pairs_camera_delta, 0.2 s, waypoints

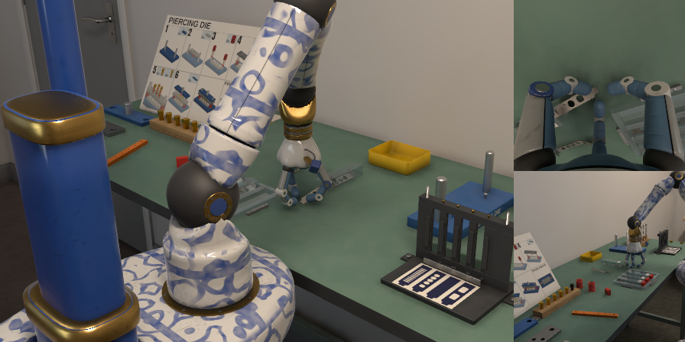R 92 65 1497, 5 92 39, -98 -4 21, 26, tips 0 -21 132, 18 10 133, -18 10 133. Base. Camera 663, -4 -92 -40

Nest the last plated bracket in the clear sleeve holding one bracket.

position x=+3 y=+9 z=+0 rotation rx=-0.1 ry=-2.6 rz=-1.3 grip=+1 thumb thumb_x=+0 thumb_y=+1 thumb_z=+1 index index_x=-1 index_y=+0 index_z=-1 middle middle_x=+1 middle_y=+0 middle_z=-1 | base forward=+0 left=+0 turn_left=+0.0
